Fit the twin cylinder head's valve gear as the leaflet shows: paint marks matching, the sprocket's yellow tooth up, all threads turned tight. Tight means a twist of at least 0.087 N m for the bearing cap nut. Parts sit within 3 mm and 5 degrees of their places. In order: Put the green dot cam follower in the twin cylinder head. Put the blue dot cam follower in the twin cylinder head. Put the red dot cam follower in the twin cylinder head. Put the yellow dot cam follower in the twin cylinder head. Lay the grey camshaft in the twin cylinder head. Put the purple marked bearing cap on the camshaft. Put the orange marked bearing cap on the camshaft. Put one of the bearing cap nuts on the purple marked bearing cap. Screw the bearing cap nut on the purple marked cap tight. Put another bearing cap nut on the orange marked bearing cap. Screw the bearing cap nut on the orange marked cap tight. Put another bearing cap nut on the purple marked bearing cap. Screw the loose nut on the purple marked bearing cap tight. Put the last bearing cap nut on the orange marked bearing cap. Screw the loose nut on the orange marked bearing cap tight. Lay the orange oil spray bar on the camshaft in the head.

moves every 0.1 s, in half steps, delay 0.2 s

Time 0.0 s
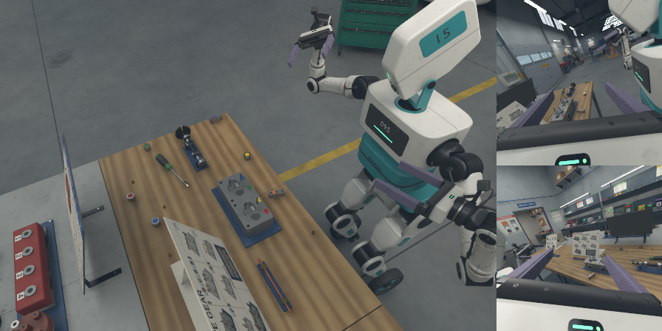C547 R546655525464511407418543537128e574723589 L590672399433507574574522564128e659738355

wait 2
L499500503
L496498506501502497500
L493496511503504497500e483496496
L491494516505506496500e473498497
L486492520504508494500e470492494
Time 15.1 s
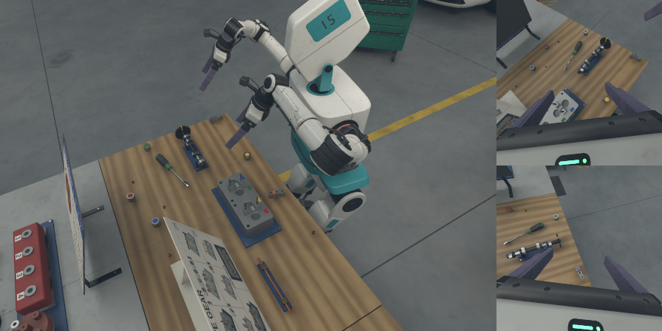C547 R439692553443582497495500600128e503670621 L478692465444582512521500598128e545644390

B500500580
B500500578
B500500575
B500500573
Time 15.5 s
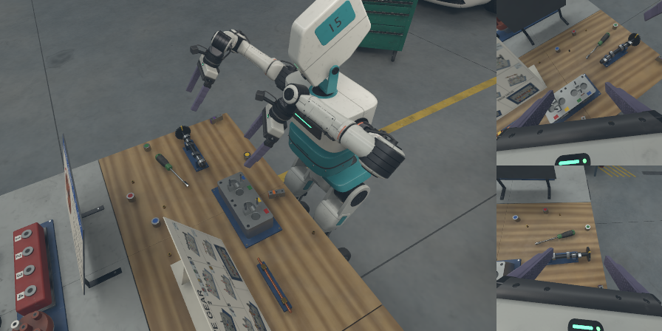C547 R431692517445582483471500596128e476670599 L491692442443582498496500600128e575644387

B500500570
B500500565
B500500560
L498500501 B500500556
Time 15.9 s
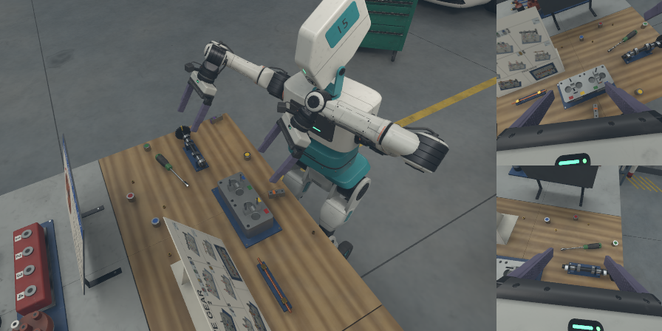C547 R432692485451582471450500587128e457670574 L507692425445582485474500597128e602644390

B500500550
B500500544
R499500503 B500500538
B500500531
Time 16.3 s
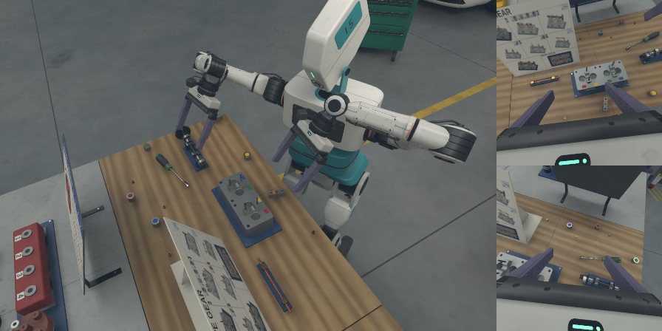C547 R437692462456582463436500577128e447670553 L521692415448582476458500591128e621644397

B500500524
L498500501 B500500517
R499500503 B500500510
hold
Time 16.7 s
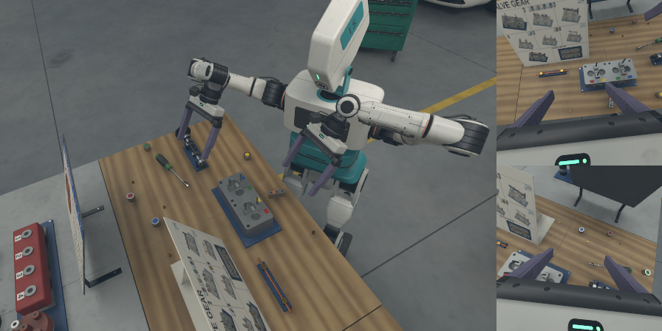C547 R442692450459582459430500571128e443670540 L529692411450582472450500587128e632644402

hold
hold
hold
R486510514500518489460
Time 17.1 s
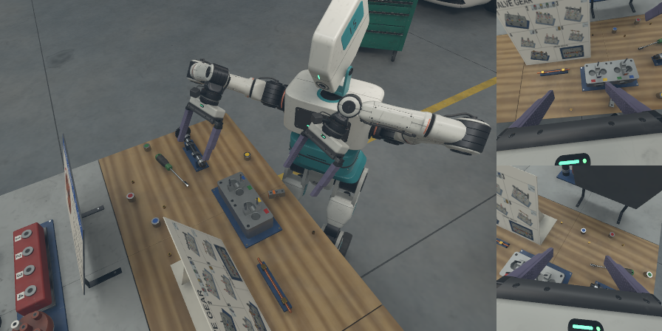C547 R442692449460582459429500570128e442671538 L530692411451582471449500586128e633644403

R469522531499536479460
R451532546500542477460
R440538557500542477460
R435542561500542478460
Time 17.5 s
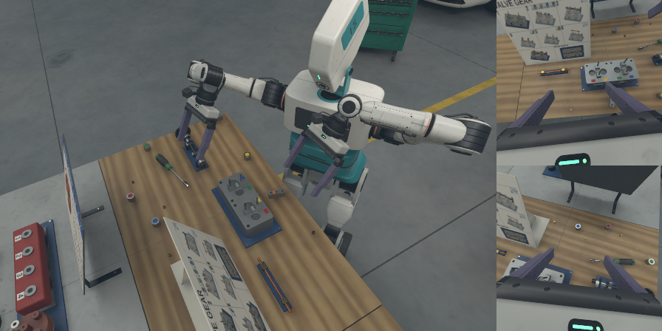C547 R437696453462586465443508582113e442672539 L530692410451582471449500586128e633644403

R433542562501544480464
R432542562503544484500
R433542562503544484500
R433542562503546486500
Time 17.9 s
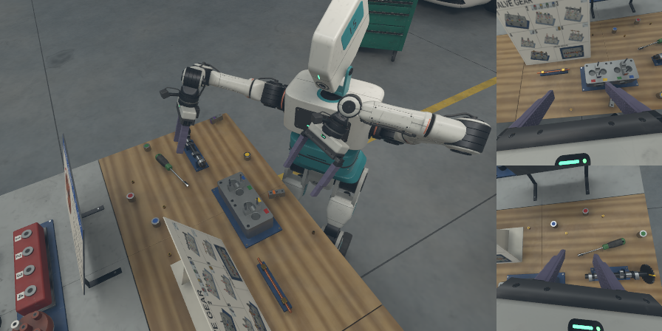C547 R423705467467592477475515596058e443679547 L530692411451582471449500586128e633644403

R433542562504546488500
R433540562504546488500
R433540562505546490500
R433540562505546492500
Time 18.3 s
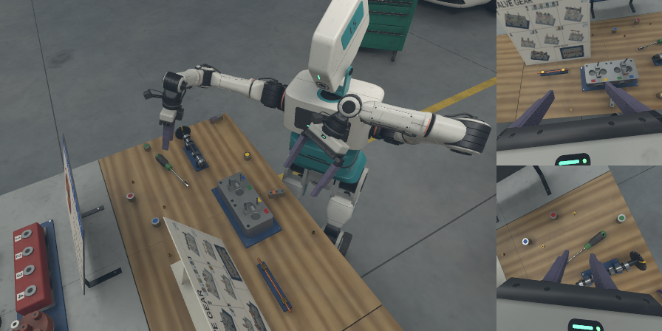C547 R408715481472596490511514598052e444684552 L530692410451582471449500586128e633644403

R433540562506546493500
R435540561507546495500
R435540561507548497500
R433540562507548497500
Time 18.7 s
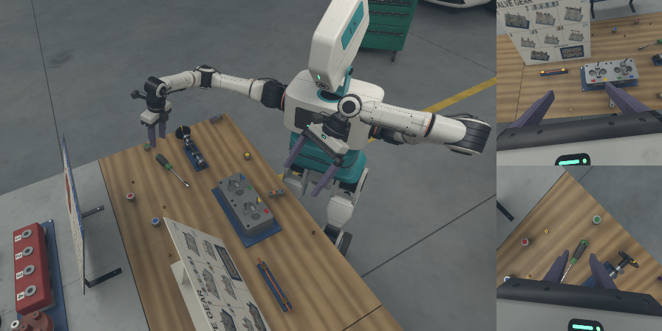C547 R394724495478598503546508588052e444686553 L530692411451582471449500586128e633644403

R433540560506546500500e494490479
R435540559509546501500e493490475
R438540556510544503500e492490467
R454544541508532503500
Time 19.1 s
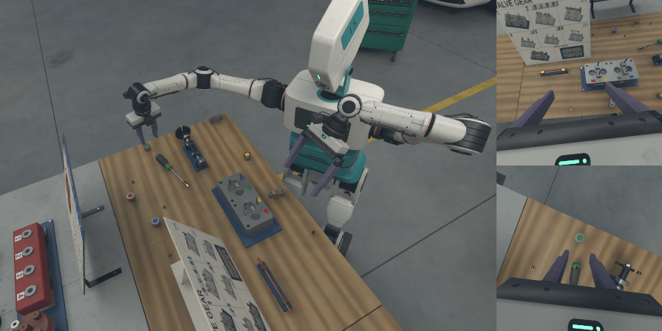C547 R379733510485598515575502566052e443685550 L530692411451582471449500586128e633644403

R472540523503520503500
R488526509503510503500
hold
hold
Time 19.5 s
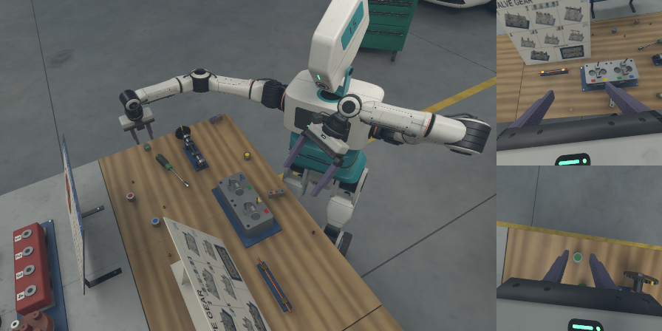C547 R371742518489597523588499547052e441685544 L530692411451582471449500586128e633644403

hold
R501514504498500501500
R505530507497500499500
R505534507
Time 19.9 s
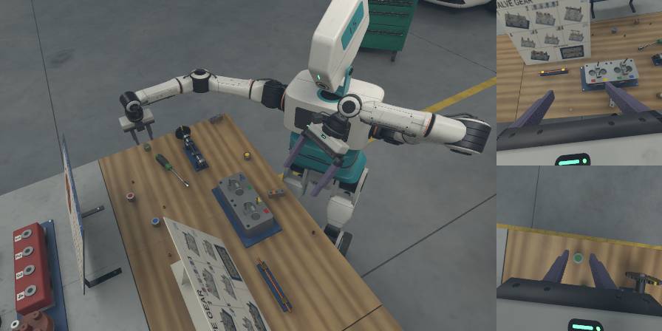C547 R371743518488596523588500547052e441685544 L530692410451582471449500586128e633644403

R503530503
R502518499
hold
R500500500
